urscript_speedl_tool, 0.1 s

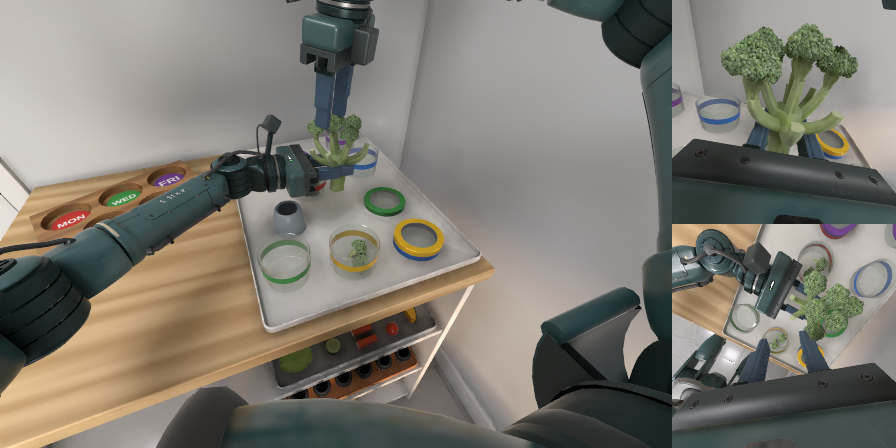R -7 171 423, -12 99 3, 46 2 89, 42. L 14 299 489, 93 10 37, 37 0 -93, 33. Base. Head -21 43. Camera 1264, 0 68 73, 100 0 0

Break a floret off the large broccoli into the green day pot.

speedl(in_tool([0.069, 0.076, 0.006, 0.12, -0.06, -0.94]), a=5) # right
rq_move(158) # right
speedl(in_tool([0.000, 0.000, 0.000, 0.00, 0.00, 0.00]), a=5) # left
rq_move(210) # left
set_base([0.000, 0.000, 0.00])
set_head([0.00, 0.00])
